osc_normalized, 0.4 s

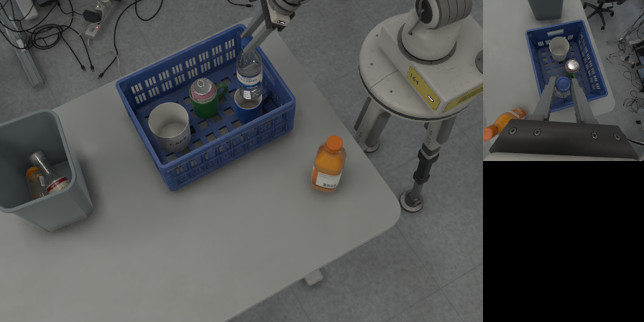R 460 -149 372, 51 -19 -84, -34 -94 0, 30. Camera 820 557 1439, -17 -38 -91, -88 48 -4

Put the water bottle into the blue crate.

[-0.001, -0.062, -0.176, 0.000, 0.000, 0.000, 1.00]
